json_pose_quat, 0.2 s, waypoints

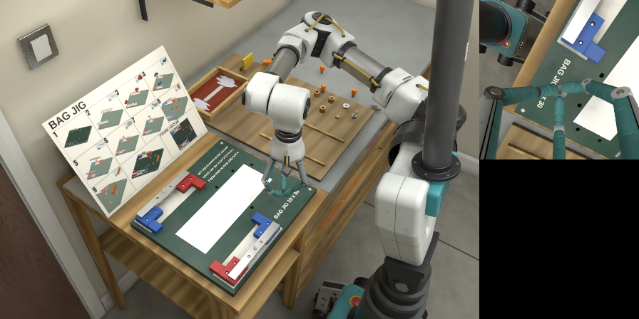R 353 27 90, -1 0 -100, 100 -6 -1, 9, tips 0 -8 198, 10 5 198, -11 6 198. Base. Camera 56 705 1004, 36 -57 -73, -85 -53 -1
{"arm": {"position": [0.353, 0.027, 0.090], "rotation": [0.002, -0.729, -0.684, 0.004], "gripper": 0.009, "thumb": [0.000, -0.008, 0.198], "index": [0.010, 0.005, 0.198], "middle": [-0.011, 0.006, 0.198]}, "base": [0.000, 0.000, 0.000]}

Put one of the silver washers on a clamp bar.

{"arm": {"position": [0.349, 0.107, 0.090], "rotation": [0.004, -0.731, -0.682, 0.000], "gripper": 0.000, "thumb": [0.000, -0.007, 0.197], "index": [0.006, 0.003, 0.197], "middle": [-0.007, 0.004, 0.197]}}
